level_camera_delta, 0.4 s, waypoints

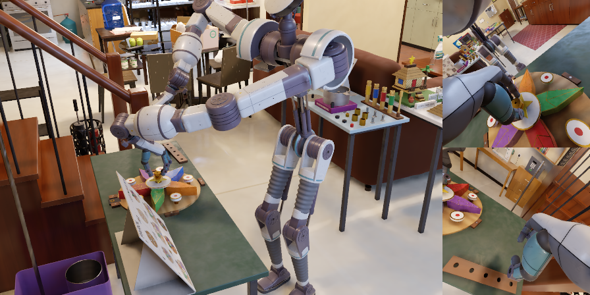R -333 854 2063, 0 100 -1, -93 0 -36, 23, tips 24 28 133, 25 89 135, 8 55 93. L -310 914 1674, 1 100 -1, -98 1 -21, 32, tips 22 -32 154, 30 -84 155, 5 -86 155. Camera 1819, -1 43 90, 100 3 0

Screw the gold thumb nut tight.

R500500500500500500499t500500500i500500500m500500499 L504501498500409500502t500502500i500500500m500500500
